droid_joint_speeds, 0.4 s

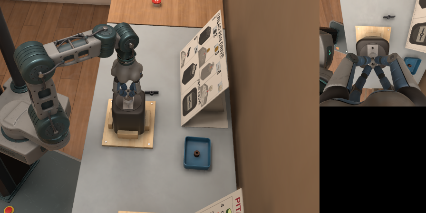R joints 5 -58 -6 108 0 77 75, 403 225 217, 0 0 -100, 93 -37 0, 19, tips 0 -19 157, 20 0 157, 0 19 157, -18 0 157. Torso joints 510. Base. Camera 860 -593 1360, -22 56 -80, 91 41 3

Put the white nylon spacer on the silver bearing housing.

[0.01, -0.01, 0.00, 0.05, 0.00, -0.05, 0.00, 0.97, 0.000, 0.000, 0.000, 0.000, 0.000, 0.000, 0.000, 0.000, 0.000, 0.000, 0.000, 0.000, 0.000, 0.000, 0.000, 0.000]
